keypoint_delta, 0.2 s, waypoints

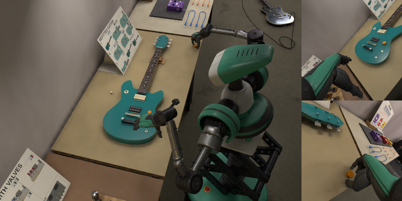R 292 1386 1820, 1 100 1, -48 0 88, 22, tips 15 21 124, 15 72 125, 7 44 74, -10 40 66, -21 39 59. L -37 1142 861, 0 100 0, 83 0 -55, 96, tips 15 12 123, 21 -106 124, 4 -106 125, -13 -107 122, -28 -104 102. Base. Camera 1400, -2 74 68, 100 3 0

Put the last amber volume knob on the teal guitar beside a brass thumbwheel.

R500504500502500495498501503t500500500i500501500m500499500r500500500l500500499 L499500501 B500500500
